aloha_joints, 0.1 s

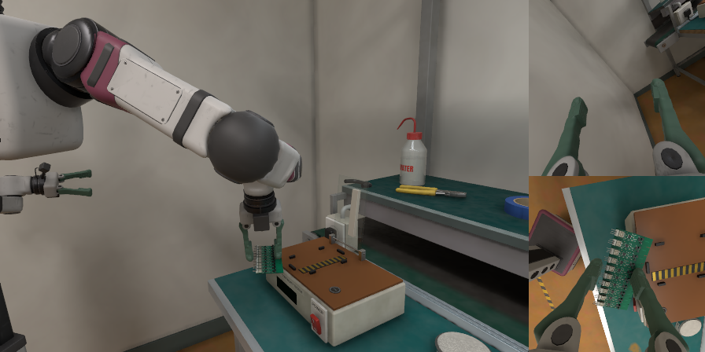R joints -22 63 106 -119 65 -13, 273 -391 138, 20 6 -98, 34 -94 2, 47. L joints -1 34 68 -48 57 -133, 466 305 233, 72 -69 -11, -67 -63 -40, 100. Torso joints 850. Camera -342 -609 458, 93 31 -22, 31 -95 -5
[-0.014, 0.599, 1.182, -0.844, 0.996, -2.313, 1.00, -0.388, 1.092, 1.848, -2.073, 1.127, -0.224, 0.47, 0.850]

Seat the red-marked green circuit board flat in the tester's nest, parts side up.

[-0.013, 0.599, 1.182, -0.844, 0.996, -2.313, 1.00, -0.350, 1.095, 1.805, -2.086, 1.138, -0.085, 0.44, 0.850]
